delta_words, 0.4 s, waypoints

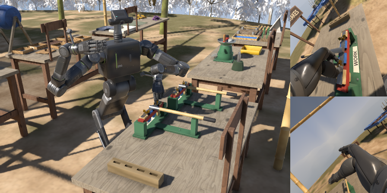R -241 361 1531, 96 1 29, 28 -28 -92, 96, tips 15 -12 123, 21 106 124, 4 106 125, -13 107 122, -28 104 102. L 52 803 1697, -1 100 1, -2 -1 100, 1, tips 17 -38 122, 16 -62 124, 7 -45 63, -10 -42 56, -22 -41 51. Base. Camera 945, -1 41 91, 100 2 0

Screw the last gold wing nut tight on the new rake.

R right 1 tipaway 0 L right 2 near 1 cw 19 close 1t500474488i504523490m500500500r499499499l500500500 B500500500
